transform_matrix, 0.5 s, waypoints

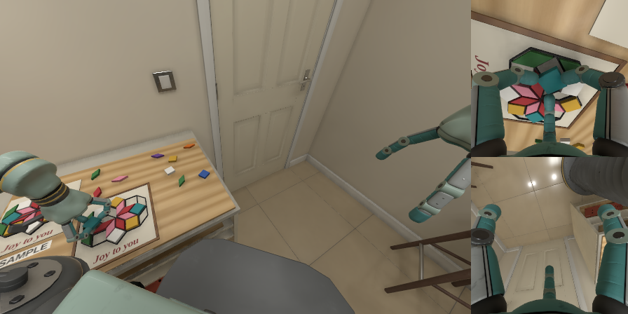R 360 -254 298, 0 0 -100, 0 100 0, 142, tips 0 -82 147, 71 41 147, -71 41 147. L 193 512 39, 1 0 -100, -2 100 0, 36, tips 0 27 133, 22 -13 132, -22 -13 132. Base. Camera 102 24 523, 71 20 -68, 27 -96 0
right matrix: -1.000 0.002 -0.002 0.360 0.002 1.000 0.000 -0.254 0.002 0.000 -1.000 0.298; gripper: 0.142; thumb: 0.000 -0.082 0.147; index: 0.071 0.041 0.147; middle: -0.071 0.041 0.147
left matrix: -1.000 -0.018 0.007 0.193 -0.018 1.000 0.003 0.512 -0.008 0.003 -1.000 0.039; gripper: 0.036; thumb: 0.000 0.027 0.133; index: 0.022 -0.013 0.132; middle: -0.022 -0.013 0.132
base: 0.000 0.000 0.000

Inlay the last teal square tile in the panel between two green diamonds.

right matrix: -1.000 0.002 -0.003 0.361 0.002 1.000 0.000 -0.254 0.003 0.000 -1.000 0.298
left matrix: -1.000 0.008 0.000 0.186 0.008 1.000 -0.001 0.514 0.000 -0.001 -1.000 0.035; gripper: 0.021; thumb: 0.000 0.025 0.132; index: 0.021 -0.012 0.131; middle: -0.020 -0.011 0.131
